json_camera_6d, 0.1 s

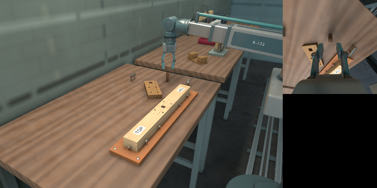R 149 -157 1228, -1 89 45, 100 0 2, 40. Camera 522, 0 -89 -46
{"arm": {"position": [0.149, -0.157, 1.228], "rotation": [-0.017, -0.453, 0.891, 1.000, -0.001, 0.018], "gripper": 0.040}}

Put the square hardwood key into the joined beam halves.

{"arm": {"position": [0.151, -0.155, 1.237], "rotation": [-0.023, -0.458, 0.889, 1.000, -0.006, 0.023], "gripper": 0.040}}
